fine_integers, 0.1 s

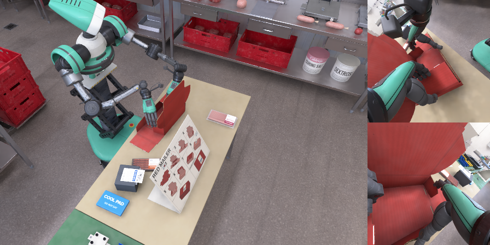R 545 -78 863, 7 7 -99, 71 -70 0, 96, tips 15 -37 106, 21 129 108, 4 131 108, -13 131 104, -31 125 83. L 573 89 899, 0 11 -99, -2 99 11, 55, tips 14 -12 125, 21 -80 125, 4 -83 125, -13 -82 122, -28 -84 109. Base. Camera 1261 -934 2119, -33 56 -77, 86 51 1
54534,-7804,86310,-28561,-11987,-1515,9600,1545,-3683,10559,2119,12898,10754,448,13064,10803,-1263,13091,10403,-3097,12514,8298,57294,8877,89886,-344,31354,1696,5466,1449,-1195,12452,2098,-8047,12547,358,-8276,12525,-1282,-8202,12196,-2765,-8416,10943,0,0,0

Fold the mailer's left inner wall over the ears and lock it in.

54589,-7716,85247,-28203,-11886,-1082,9600,1616,-3629,10610,1999,12148,11224,658,12768,11003,-1263,13084,10406,-3094,12513,8299,57418,9451,87174,-325,31344,2035,5579,1455,-1198,12453,2166,-8341,12548,399,-8248,12533,-1284,-8187,12195,-2761,-8403,10945,17,13,3
